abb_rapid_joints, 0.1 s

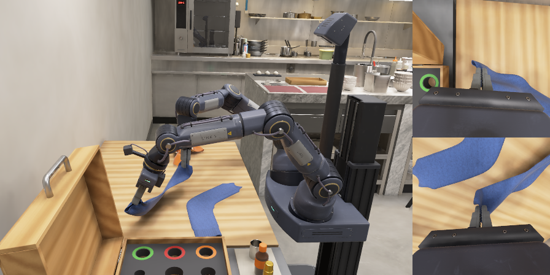R joints -11 58 49 60 -54 92 -66, 532 46 957, 2 1 -100, 87 50 3, 3. L joints 4 40 -2 58 -12 55 -9, 684 309 956, 43 -7 -90, -7 -100 4, 2. Torso joints 425. Base. Camera 556 1242 1485, -8 -94 -33, -100 7 3
T_ROB_R: MoveAbsJ [-11.1,58.2,49.3,60.1,-54.0,92.3,-65.5], vmax, fine, tool0;
T_ROB_R: g_MoveTo 3.1;
T_ROB_L: MoveAbsJ [4.3,40.3,-2.4,57.7,-12.4,55.0,-9.4], vmax, fine, tool0;
T_ROB_L: g_MoveTo 2.3;
Set_torso [424.7];
Set_base [0.0,0.0,0.0];

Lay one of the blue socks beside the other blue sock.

T_ROB_R: MoveAbsJ [-8.9,53.6,51.2,68.3,-51.4,91.8,-65.3], vmax, fine, tool0;
T_ROB_R: g_MoveTo 0.1;
T_ROB_L: MoveAbsJ [1.0,33.7,-5.7,65.8,-14.3,59.1,-2.8], vmax, fine, tool0;
T_ROB_L: g_MoveTo 0.0;
Set_base [0.1,0.0,0.0];
